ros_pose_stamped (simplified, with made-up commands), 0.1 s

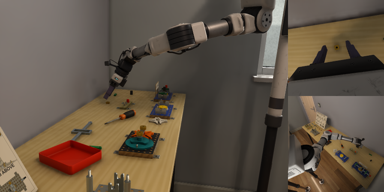R 866 156 44, 46 20 -87, 39 -92 -1, 61. Base. Camera 108 1233 350, 45 -87 -23, -89 -46 3
pose: {position: {x: 0.8658, y: 0.1558, z: 0.0440}, orientation: {x: -0.947, y: -0.191, z: -0.252, w: 0.054}}
gripper: {position: 0.0609}
base: {forward: 0.0000, left: 0.0000, turn_left: 0.000}

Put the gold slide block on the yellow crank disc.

pose: {position: {x: 0.8658, y: 0.1557, z: 0.0380}, orientation: {x: -0.946, y: -0.195, z: -0.251, w: 0.055}}
gripper: {position: 0.0339}
base: {forward: -0.0003, left: 0.0002, turn_left: 0.000}
